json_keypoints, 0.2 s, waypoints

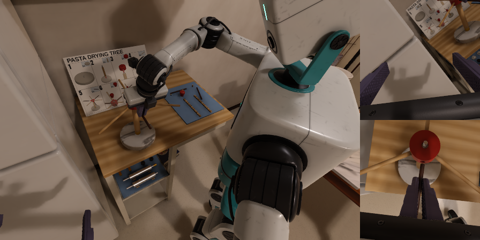R 472 55 234, 34 -19 -92, -50 -87 0, 8. L 383 460 317, 74 -58 -33, -67 -61 -43, 128. Base. Camera 143 439 716, 28 -64 -72, -88 -48 9
{"right": {"points": [430.5, 78.2, 344.6, 478.6, 66.9, 234.3, 464.7, 42.9, 234.2]}, "left": {"points": [293.4, 529.9, 357.2, 333.2, 415.3, 285.4, 431.9, 505.1, 349.4]}, "base": [0.0, 0.0, 0.000]}

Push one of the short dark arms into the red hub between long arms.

{"right": {"points": [433.5, 76.5, 344.5, 479.6, 61.9, 234.2, 469.6, 44.6, 234.2]}, "left": {"points": [293.4, 530.0, 357.2, 333.2, 415.4, 285.3, 432.0, 505.2, 349.3]}}
